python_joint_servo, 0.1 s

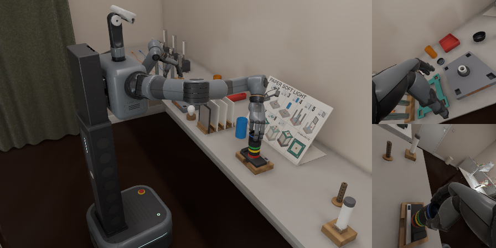R joints 69 100 -78 106 84 -108 151, 441 -552 161, 0 1 -100, -66 -75 -1, 46, tips 13 16 123, 26 75 124, 6 81 125, -14 43 56. L joints 14 22 -11 143 14 -115 29, 458 206 169, 0 0 -100, -100 0 0, 96, tips 17 13 122, 29 -106 123, 6 -107 125, -18 -107 121. Torso joints 592. Base. Camera -452 -1363 902, 46 72 -51, 84 -54 0
right.servo_j([1.207, 1.750, -1.362, 1.849, 1.469, -1.892, 2.630])
right.gripper.move(0.046)
right.move_thumb(0.013, 0.016, 0.123)
right.move_index(0.026, 0.075, 0.124)
right.move_middle(0.006, 0.081, 0.125)
right.move_ring(-0.014, 0.043, 0.056)
left.servo_j([0.246, 0.376, -0.198, 2.498, 0.244, -2.008, 0.506])
left.gripper.move(0.096)
left.move_thumb(0.017, 0.013, 0.122)
left.move_index(0.029, -0.106, 0.123)
left.move_middle(0.006, -0.107, 0.125)
left.move_ring(-0.018, -0.107, 0.121)
torso.move(0.592)
base.move(0.000, 0.000, 0.000)

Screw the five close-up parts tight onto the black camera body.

right.servo_j([1.203, 1.763, -1.362, 1.873, 1.453, -1.877, 2.605])
right.gripper.move(0.047)
right.move_thumb(0.011, 0.015, 0.123)
right.move_index(0.026, 0.076, 0.124)
right.move_middle(0.006, 0.083, 0.125)
